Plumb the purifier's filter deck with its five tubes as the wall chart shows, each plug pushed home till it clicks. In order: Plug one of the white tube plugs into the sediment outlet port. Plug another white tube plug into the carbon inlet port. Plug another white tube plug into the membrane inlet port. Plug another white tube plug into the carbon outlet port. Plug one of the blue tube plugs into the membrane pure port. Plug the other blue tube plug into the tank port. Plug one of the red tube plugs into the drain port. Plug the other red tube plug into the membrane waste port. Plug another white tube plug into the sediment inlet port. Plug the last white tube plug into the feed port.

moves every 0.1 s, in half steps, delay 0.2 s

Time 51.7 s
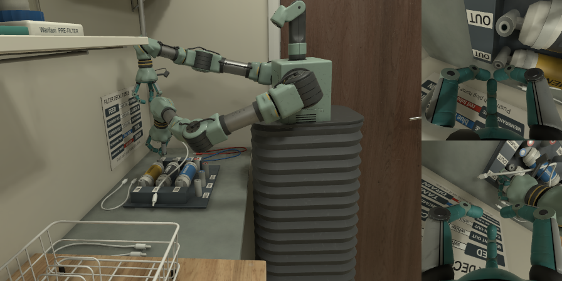C515 R433559626500600500495500400032t500475633i521512633m479512633e493520659 L440612618480590539542544420003t500510631i508496631m492495631e490574538

Li502499502m499499502
Li502498502
Lt500500501i502498502
hold
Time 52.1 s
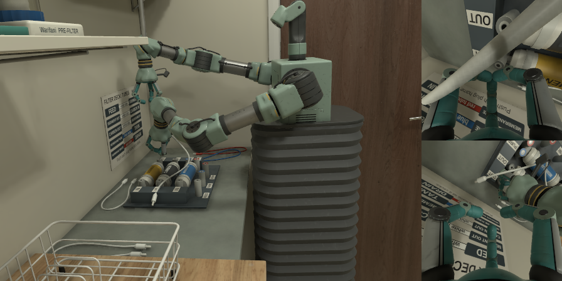C515 R433559626500600500495500400032t500475633i521512633m479512633e493520659 L440612618480590539542544420003t500510632i508496632m492495632e490574538

hold
L503498499
L503506499
L503516499
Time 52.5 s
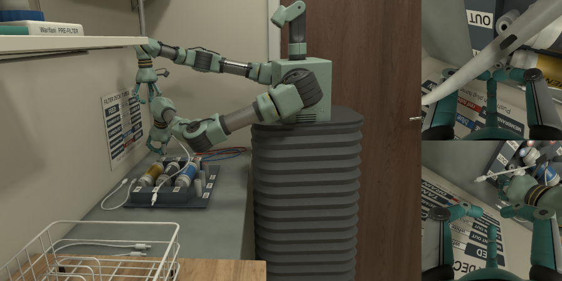C515 R433559626500600500495500400032t500475633i521512633m479512633e493520659 L440612618480590539542544420005t500510633i510494633m491495633e490574538

L504522497i500500499
L504526497
L504524497i499501500
L504524497i499501500
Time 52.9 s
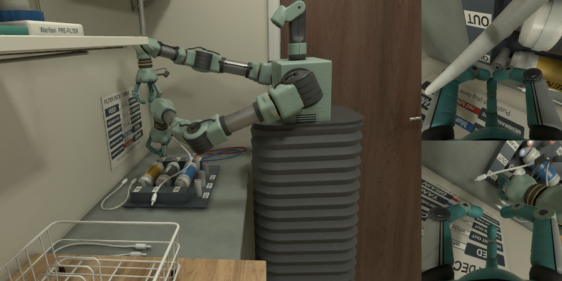C515 R433559626500600500495500400032t500475633i521512633m479512633e493520659 L440614618481590539542544420005t500510633i510494633m491495633e491576538

L503522499
L503520499
L503518499
L503516499
